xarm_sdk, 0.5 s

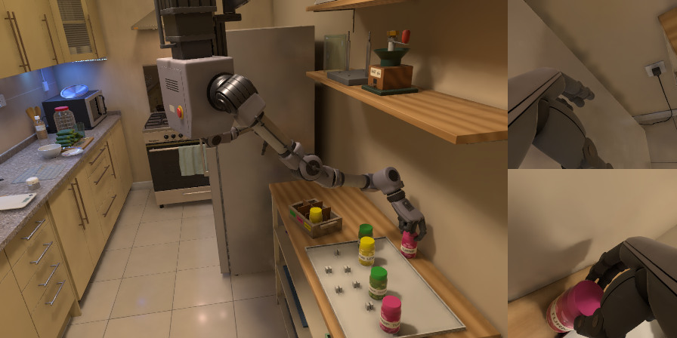R 542 -542 954, 0 0 -100, 10 -99 0, 41, tips 15 19 124, 23 76 125, 5 74 125, -11 41 62, -27 38 56. L 592 425 1005, 0 0 -100, -100 0 0, 96, tips 15 12 123, 26 -105 124, 5 -106 125, -16 -106 122, -40 -102 103. Base. Camera -487 -1196 1699, 47 80 -38, 85 -53 -6
right.set_servo_cartesian([541.7, -542.2, 953.5, -179.8, 0.0, 5.9])
right.set_gripper_position(360)
right.move_thumb(14.7, 19.3, 124.1)
right.move_index(23.1, 75.5, 125.4)
right.move_middle(5.0, 74.4, 125.1)
right.move_ring(-11.4, 40.5, 61.6)
right.move_little(-27.1, 37.7, 56.1)
left.set_servo_cartesian([592.4, 424.7, 1005.2, 180.0, 0.0, -90.0])
left.set_gripper_position(850)
left.move_thumb(15.0, 12.0, 123.1)
left.move_index(25.9, -105.4, 124.4)
left.move_middle(5.0, -106.2, 125.3)
left.move_ring(-16.1, -106.3, 121.7)
left.move_little(-39.7, -102.0, 103.2)
base.move(0.0, 0.0, 0.0)

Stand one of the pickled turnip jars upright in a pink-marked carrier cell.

right.set_servo_cartesian([542.4, -541.4, 967.9, -179.8, 0.0, 5.9])
right.set_gripper_position(231)
right.move_thumb(19.8, 61.7, 108.1)
right.move_index(21.0, 51.3, 119.4)
right.move_middle(5.0, 51.3, 117.1)
right.move_ring(-11.5, 41.5, 57.1)
right.move_little(-27.1, 38.7, 53.1)
left.set_servo_cartesian([592.7, 424.7, 1005.0, 180.0, 0.0, -90.0])
base.move(-0.2, 0.0, 0.0)
